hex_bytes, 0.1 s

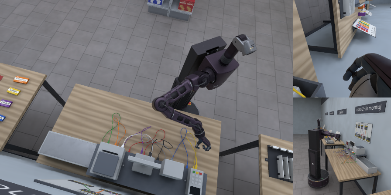R 435 1167 177, -17 69 -70, 97 -1 -25, 22, tips 14 16 90, 14 63 92, 5 37 62, -8 34 55, -18 33 50. Base. Camera 2210, 5 90 43, 100 -6 0

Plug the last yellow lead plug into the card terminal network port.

8078027EF800800800BC1800800800800800800800800800800800800800800800800800800
